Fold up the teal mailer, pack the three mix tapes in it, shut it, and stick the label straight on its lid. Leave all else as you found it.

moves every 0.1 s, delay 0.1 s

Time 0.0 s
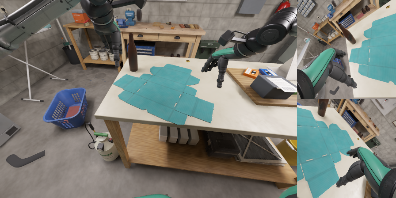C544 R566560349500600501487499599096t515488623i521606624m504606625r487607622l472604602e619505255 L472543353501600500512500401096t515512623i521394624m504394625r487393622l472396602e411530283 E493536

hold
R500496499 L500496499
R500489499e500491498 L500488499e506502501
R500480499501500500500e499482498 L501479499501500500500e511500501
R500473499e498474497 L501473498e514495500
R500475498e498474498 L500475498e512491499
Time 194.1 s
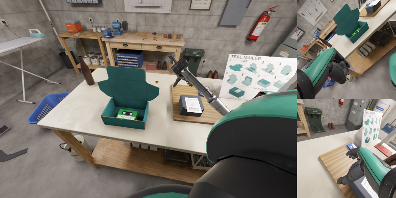C543 R556600398491594534593496537087t515496624i521598626m504598625r488599622l473596607e582582302 L401579264504600509467510406000t521456580i517452625m506457574r490460566l477462559e403579171 E470542

R548505519503518501500
R551505515503519500500
R551506513503520501500
R551506514503520501500
R551507514503519501500
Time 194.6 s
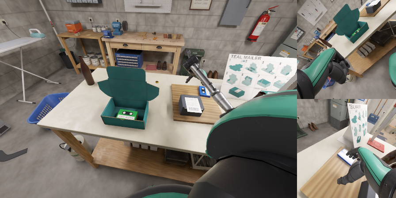C543 R582603407500592539600498505087t515496624i521598626m504598625r488599622l473596607e580578306 L401579264504600509467510406000t521456580i517452625m506457574r490460566l477462559e403579171 E470542

R550507514503519500500
R545506512503518500500
R537504510502515500500
R522502506
R508501502501503500500
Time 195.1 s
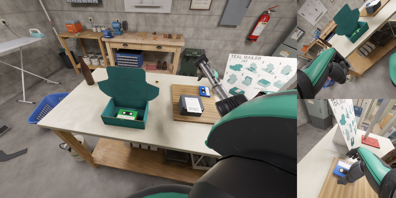C543 R605606413510591540597500475087t515496624i521598626m504598625r488599622l473596607e576572314 L401579264503600509467510406000t521456580i517452625m506457574r490460566l477462559e403579170 E470542

hold
hold
R502520499500500499500
R503538499
R503540498
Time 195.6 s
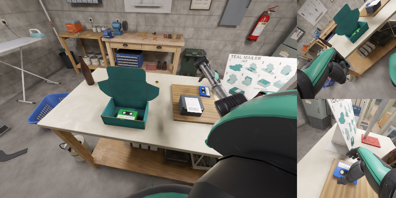C543 R606611413511591541597500474087t515496624i521598626m504598625r488599622l473596607e575572315 L402579264504600509467510406000t521456580i517452625m506457574r490460566l477462559e403579171 E470542

R502528499
R500520499
R499516500
R500509500
R500505500
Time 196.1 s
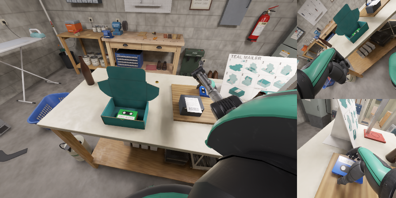C543 R607624413511591541597500474087t515496624i521598626m504598625r488599622l473596607e572574314 L402579264504600509467510406000t521456580i517452625m506457574r490460566l477462559e403579171 E470542

Rr499500500
hold
Rr498500500
hold
Rt500503500i500498500m500497500r498497500l500496502
Rt500509500i500492500m500492500r499491500l500491503
Rt500512500i500489500m500488500r499487500l500488502
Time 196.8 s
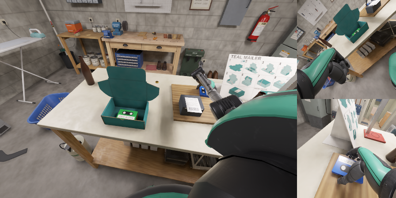C543 R607624413512591541597499474080t515499624i521595626m504595625r488598621l473591608e572574315 L402579264504600509467510406000t521456580i517452625m506457574r490460566l477462559e403579171 E470542

Rt500512500i500489500m500488500r499486501l500494501
Rt499500500i500495500m500494500r499489501l500498500
Rt500512500i500497500m500500499l500503500
Rt501527498i499491500m500497499r499493501l500502500
Rt503538494i499485499m500494499l500501500
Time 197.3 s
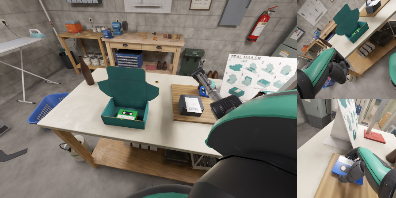C543 R607624413512591541597499474066t515506625i521588625m504587625r489593621l473587609e572574315 L401579264504600509467510406000t521456580i517452625m506457574r490460566l477462559e403579171 E470542

Rt502534494i499482499m500490499r499492500l500498501
Rt502535493i500477498m500485498r499488500l500497501
hold
Rr499492501l500498500
Rm501486498r499495501
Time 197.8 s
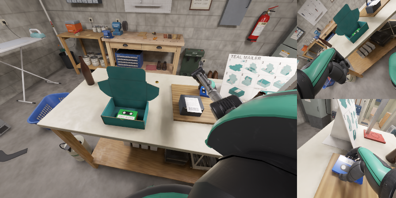C543 R607624413512591541597499474063t516509625i521588625m503588625r488589621l472587610e572574315 L401579264504600509467510406000t521456580i517452625m506457574r490460566l477462559e403579171 E470542

hold
Rt501534493l501498500
R498502501
R498495501
R498486500t500533493i499479498m500487498r499494500l500497501e509498497
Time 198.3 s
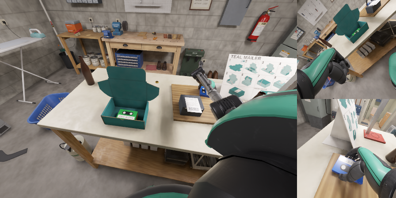C543 R607624413512591541597499474063t516509625i521588625m504588625r488589622l473587609e572574315 L401579264504600509467510406000t521456580i517452625m506457574r490460566l477462559e403579171 E470542

R498473498500498501500r500498500
R497464494499495501500
R494464486498490502500t500533494i500481499m501489499l500499500
R490468479497485503500t499532495
R488471476496481503500t499531495i500482499
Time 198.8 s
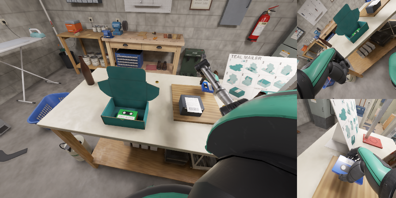C543 R604610409506591540599501484064t516508624i521588625m504587625r488587622l472586610e580574310 L402579264504600509467509406000t521456580i517452625m506457574r490460566l477462559e403579170 E470542

R487471476496480503500t499530495r500499500
R486472476495480503500
R486472475495481503500
R486472476496481503500
R487472476496481503500
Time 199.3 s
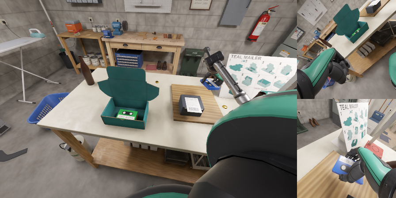C543 R597595396489594533598505517064t515508624i521587625m504587625r488587622l472586609e594576297 L401579264504600509467509406000t521456580i517452625m506457574r490460566l477462559e403579171 E470542

R487473476495480503500
R487473476495480502500
R486472476496481502500e508497490
R486472476496481503500
R484473476496481503500
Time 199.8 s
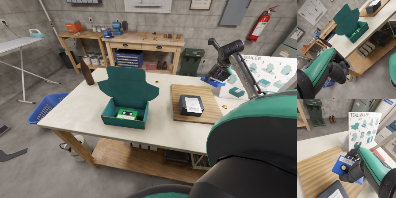C543 R589582384477595521587511549064t515508624i521587625m504587625r488587622l472586609e599576290 L401579264504600509467509406000t521456580i517452625m506457574r490460566l477462559e403579171 E470542

R481477477496480503500
R470484477498480502500
R460492477500480502500e499506494
R453497477501481502500e505501491
R450498478501481502500e505500492
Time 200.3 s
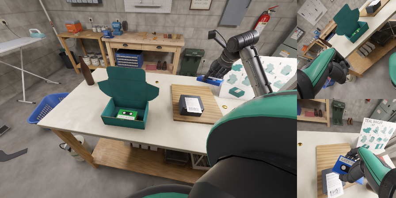C543 R574573371468594509565515575064t515508624i521587625m504587625r488587622l472586609e599577287 L401579264504600509467509406000t521456580i517452625m506457574r490460566l477462559e403579170 E470542

R449498477501480502500e500502496
R449499477501480503500e496505499
R450500478502480503500e496505500
R449499478502480503500
R449498478502480502500
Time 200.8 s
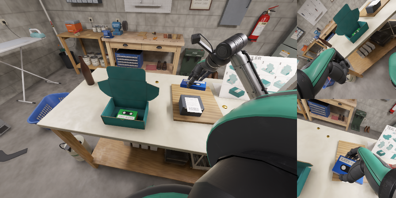C543 R548573359464593500535513593064t515508624i521587625m504587625r488587622l472586609e600578285 L402579264504600509467509406000t521456580i517452625m506457574r490460566l477462559e403579171 E470542

R449498478502481502500
R449499478502481502500t500530495r501499499l499498500
R448499478502481503500
R449501480502482503500
R450504484502485503500r500498500l500497501
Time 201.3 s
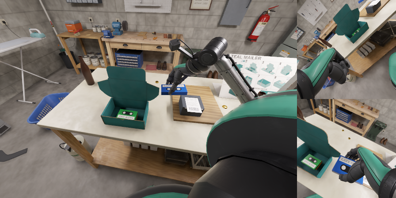C543 R519573346464593490499510599064t515508624i521587625m504587625r488588621l472586609e597576291 L402579264503600509467509406000t521456580i517452625m506457574r490460566l477462559e403579171 E470542

R451514492502493502500
R452523501502501502500
R453528506503506502500
R454530508503508503500
R454531508503508503500
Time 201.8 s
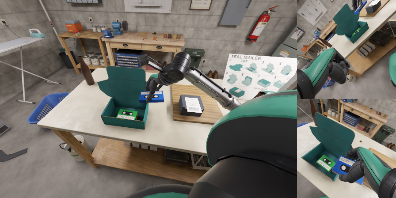C543 R497583346462592493497506600064t515508624i521587625m504587625r488587621l472586609e591575300 L401579264503600509467509406000t521456580i517452625m506457574r490460566l477462559e403579171 E470542

R453531507503507502500
R453530507504507502500e454528502
R454530507504508502500e454526498
R458527507503507502500
R464523506503506502500
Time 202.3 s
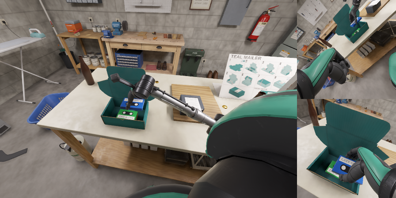C543 R474598350459591502510502599064t515508624i521587625m504587625r488587621l472586609e570587303 L402579264503600509467509406000t521456580i517452625m506457574r490460566l477462559e403579171 E470542

R478514504502504501500
hold
hold
hold
Ri500483499m500490499l500499500
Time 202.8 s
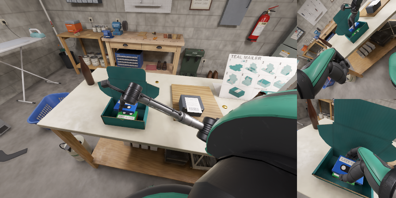C543 R467603351458591506514500599064t515508624i521587625m504587625r488587621l472586609e561591303 L401579264504600509467509406000t521456580i517452625m506457574r490460566l477462559e403579171 E470542

R500503500
R500519501
R500535502
R501534501l501497500
R500523500
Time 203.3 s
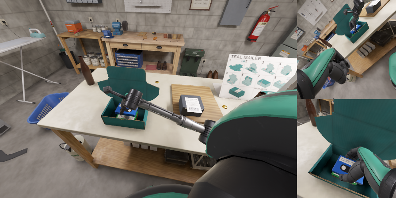C543 R467613352458591506514500599064t515508624i521587625m503587625r488587621l472586609e562592301 L402579264504600509467510406000t521456580i517452625m506457574r490460566l477462559e403579171 E470542

R500514500
R500511500
R500508500l500496501
hold
R500503499
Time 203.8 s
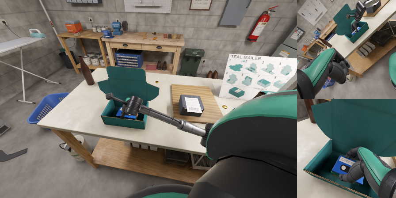C543 R467619352458590506514500599063t515508624i522586625m503587626r488587621l472585609e564594298 L401579264504600509467510406000t521456580i517452625m506457574r490460566l477462559e403579171 E470542

Rt500529495i499485499m501490498l500498500
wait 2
Rt500515499i499492500m501495499r500499500l500499500
Rt500501500i500500501m500500501r500501500l500500501
Rt500499500i500501500m500501500
Rt500499500i500501500m500502500r500502500l501500500
R500501500t500499500i500501500m500502500r500503500l500501500
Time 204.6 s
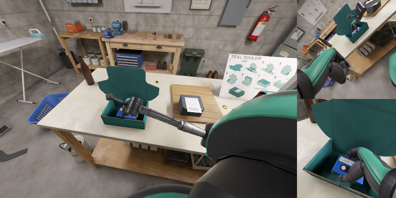C543 R467619352458591506514500599068t515506624i521589625m503588626r488588621l472586610e564594298 L401579264504600509467510406000t521456580i517452625m506457574r490460566l477462559e403579171 E470542

Rt500498500i500502500m500503500r500503500l501500500
Rt500494500i500504500m500504500r500504500l500505499
Rt500496500i500503500m500501500r500501500l501504499
Rt500499500i499500500
Rl500501500
Rt500502500m501499499l500501500
Ri500499500l499502500
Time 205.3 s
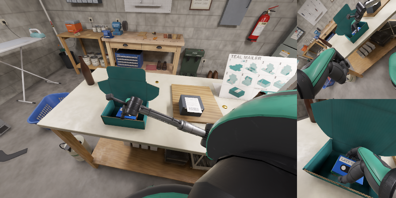C543 R467619352458591506514500599075t515501624i521591625m503592626r488592621l473591608e564594298 L401579264504600509467510406000t521456580i517452625m506457574r490460566l477462559e403579171 E470542

hold
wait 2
Lt499500508i499491502m500500504r500500501
Lt498507528i499475505m499497521r500502513l501501506
Lt496531542i501456503m498476542r498489539l500499527
Lt495553533i503459499m498445544r497453553l497475546
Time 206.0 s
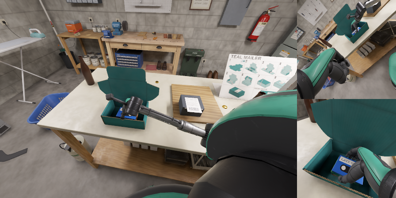C543 R467619352458591506514500599073t515503624i521591625m504591625r488592621l473591608e564594298 L401579264504600509467509406000t520456591i516442627m506457582r490461570l478462561e403579171 E470542

Lt496548515i502472497m499448528r497436539l493441538
Lt498527501i503482496m500463508r500453515l494438514
Lt500510498m500483500r501476500l498464497
Lt500503499m500492499r500489498l500486494
Ll500493496
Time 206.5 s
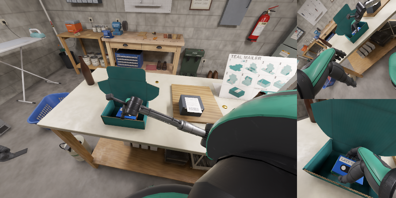C543 R467619352458591506514500599073t515503624i521591625m504591625r488592621l473591608e564594298 L402579264504600509467509406096t515510624i520396625m504397626r488400623l472402606e403579171 E470542

Li501503501m500500499r500499499l500501500
R500494500 Lt500494501i501509501m500506500r500507500l500508504
R500485500e500496506 Lt500489501i500514501m500512500r500513500l500511505
R500471499501499500500e498493510 Lt500485501i500512500m500513500r500513500l500512503
R501460498501498499500e497492513 Lt500487500i500511500m500512500r500512500l500512502
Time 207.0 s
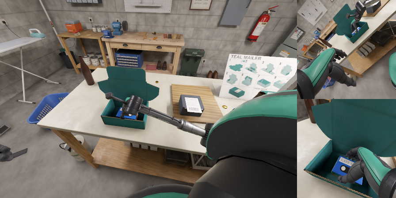C543 R467617352458591506514500599073t515503624i521591625m504591625r488592621l473591609e563593299 L401579264504600509467510406089t515506624i521405626m504400625r487401621l472406608e403579171 E470542

R502460496503494497500 Lt500488500i500511500m500512500r500513500l500512500
R503468494505489495500 Lt500487500i500511500m500512500r500512500l500510500
R504476492506485494500 Lt500487500i500511500m500512500r500512500l500504500
R505479491507483494500 Lt500489500i500505500m500512500r500506500l500503500
R506480491508483494500 Lt500497500i500506500m500505500r500505500
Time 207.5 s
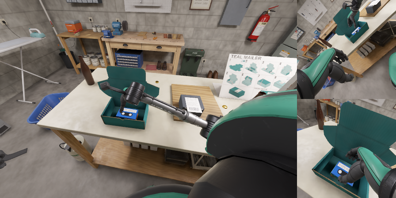C543 R468600349463593507500493600073t515503624i521591625m504591625r488592621l473591609e565588305 L402579264504600509467510406049t515485624i521422626m504420625r487421621l472424609e403579171 E470542

R505479490508483493500 Lt500498500m500504500r500504500
R505479490507484493500 Li500502500m500501500
R505480490507484493500 Lt500492499i500504499m500503500
R505480491507483493500 Lt500498500i500501500m500501500
R505479491507483493500
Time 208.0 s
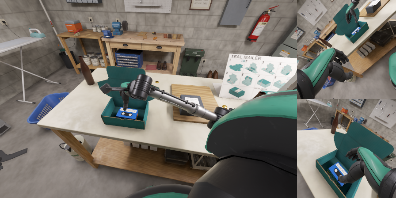C543 R471588344473596511467480592073t515503624i521591625m504591625r488592621l473591609e572580309 L402579264504600509467510406033t515477624i521429625m504428625r488428621l472425609e403579171 E470542

R505479491507483494500e513482508
R506479490508483494500
R505481490507484494500
R505482491506486494500
R503487494504490496500
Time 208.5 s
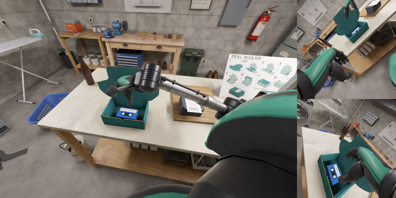C543 R474579339480597516441475577073t515503624i521591625m504591625r488592621l473591609e577574312 L401579264504600509467510406035t515478624i521429626m504428625r488428621l472425609e403579171 E470542

R502493497503494498500
hold
R500499500
hold
hold
hold
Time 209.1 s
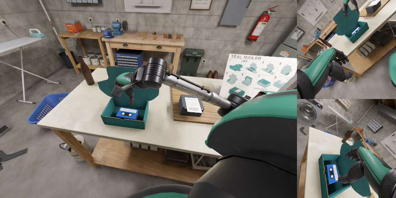C543 R475576338482597519433474569073t515503624i521591625m504591625r488592621l473591609e579571313 L402579264504600509467510406035t515478624i521429626m504428625r488428621l472425609e403579171 E470542

B500502496
B501508486
B503515473
B504522460
B506528448
B507534437
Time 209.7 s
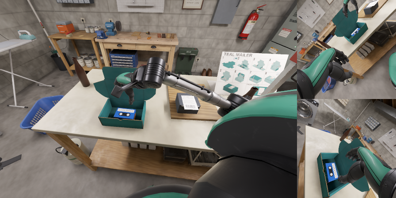C543 R475576338481596519433474570073t515503624i521591625m504591625r488592621l473591609e578571313 L401579264503600509467509406035t515478624i521429626m504428625r488428621l472425609e402579170 E470542

B508538429
B509541424
B510543420
B510544419
B509543420
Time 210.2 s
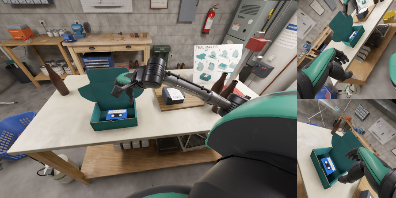C543 R475576338482596519433474570073t515503624i521591625m504591625r488592621l473591609e578571314 L401579264503600509467510406035t515478624i521429626m504428625r488428621l472425609e402579171 E470542

B509541425
B508537431
B507533439
B505527449
B504521461
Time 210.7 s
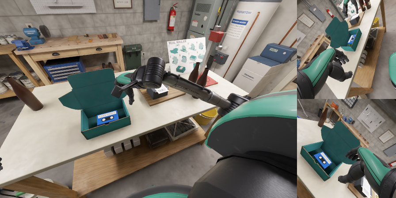C543 R475576338482597519433474570073t515503624i521591625m504591625r488592621l473591609e579571314 L402579264504600509467510406035t515478624i521429626m504428625r488428621l472425609e403579171 E470542

B502513475
B501506488
hold
hold
hold
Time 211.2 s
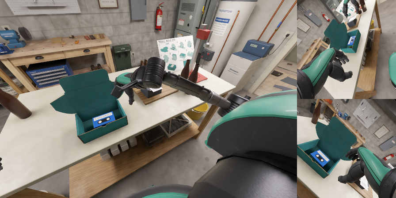C543 R475576338482597519433474570073t515503624i521591625m504591625r488592621l473591609e579571313 L402579264504600509467510406035t515478624i521429626m504428625r488428621l472425609e403579171 E470542

hold
hold
E507500
E530500
E562500
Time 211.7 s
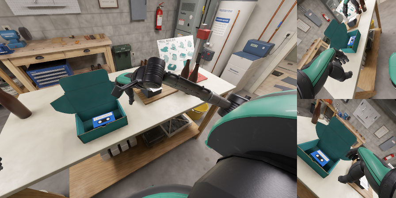C543 R475576338482597519433474570073t515503624i521591625m504591625r488592621l473591609e579571313 L402579265504600509467510406035t515478624i521429626m504428625r488428621l472425609e403579171 E470542

E590500
E603500
E593500
E563500
hold
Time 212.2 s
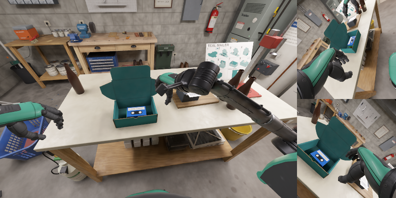C543 R520576339491597524466474590073t515503624i521591625m504591625r488592621l473591609e606571275 L424579300507600507432510427035t515478624i521429626m504428625r488428621l472425609e388579214 E493542

hold
hold
hold
hold
hold
R481495509500496500500t500502500i500499500m500499500r499498500l500501500 L502500510497496494500
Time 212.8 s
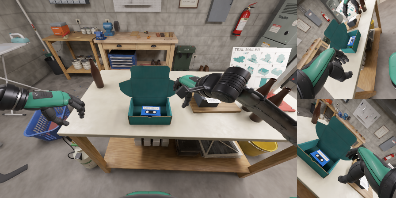C543 R533576336494597525477474594073t515503624i521591625m504591625r488592621l473591609e610571263 L432579309507600506424510435035t515478624i521429626m504428625r488428621l472425609e387579227 E500542

R462490519500492500500t500505500i500498500 L505501521494493488500
R456484530500495500500t500501500i500499500 L505502528493491484500
R461481536500501499500 L504502528493491484500
R467477538500506500500 L505501527493490484500
R470475538500508500500 L507501526494490484500
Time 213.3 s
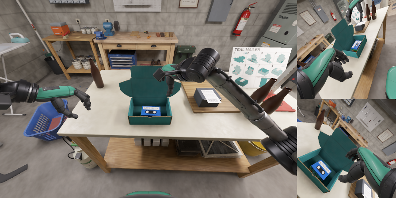C544 R516569348493597524472475593070t515505624i521589625m504590625r487590621l473592608e595573279 L436580319529596498436517425035t515478624i521429626m504428625r488428621l472425609e387579233 E500542

R472474539501509500500 L507501525494490484500
R472475539501509500500 L507502525494491484500
R477480532501507500500 L506502526494491484500
R485486522501505500500 L506502526494491484500
R494493511 L506502525493490484500
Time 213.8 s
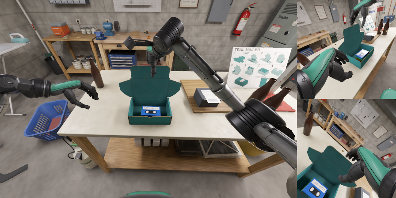C543 R503557366497597525485475596070t515504624i521589625m504590625r487590621l472592608e573563296 L440580332555583494455523414035t515478624i521429626m504428625r488428621l472425609e391583241 E500542

R499497504 L507502524493490484500
R501499500 L508502525494490484500
L508502525494491484500
L506502525494491485500
L506503525493490485500
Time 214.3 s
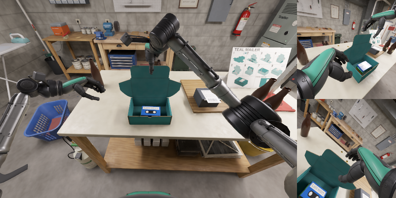C543 R502556368497597526486474596070t515504624i521589625m504590625r487590621l472592608e570561297 L444580346578563495476522405035t515478624i521429626m504428625r488428621l472425609e397588248 E500542

L507503525493490484500
L508503524493490484500
L508502524494491485500
L507502524494491485500
L507503525493490484500
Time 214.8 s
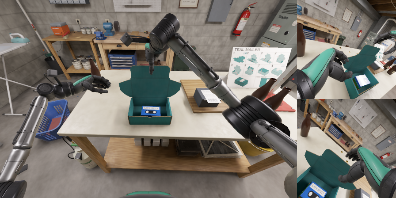C543 R502556368497597526486474596070t515504624i521589625m504590625r487590621l472592608e570562297 L448581359592539502497513401035t515478624i521429626m504428625r488428621l472425609e405592253 E500542

L508503524493490484500
L508502522494491485500
L506502519495492488500
L504502512496495493500
hold
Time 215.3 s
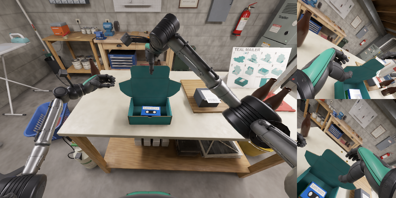C543 R502556368497597526486474596070t515504624i521589625m504590625r487590621l472592608e570562297 L452582370598516513514501401035t515478624i521429626m504428625r488428621l472425609e414595258 E500542

hold
hold
R500503500 L507501500t500495500i500506500m500505500r500505500l500505500
R500507501 L515502501
R500509501 L527504502i500506500m500505500r500505500l500505500
R500508501 L534504504t500496500i500506500m500505500r500505500l500505500
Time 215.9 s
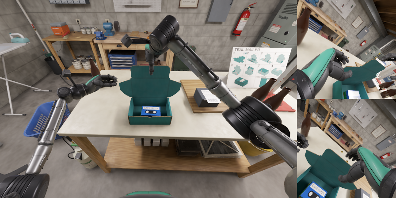C543 R502558369497597526486474596070t515504624i521589625m504590625r487590621l472592608e570562297 L455582371598515514514500401027t515475624i521433626m504432625r488431621l472429609e416596258 E500542

R500508501 L538505505t500496500i500506500m500505500r500505500l500505500
R500508501 L538505505t500496500i500506500m500499500r500499500l501506500
R500509501 L535505504t500496500i500507500l501506500
R500508501 L531505503t500496500i500501499l500506500
R500508501 L521503501t500496500i500499499l500505500
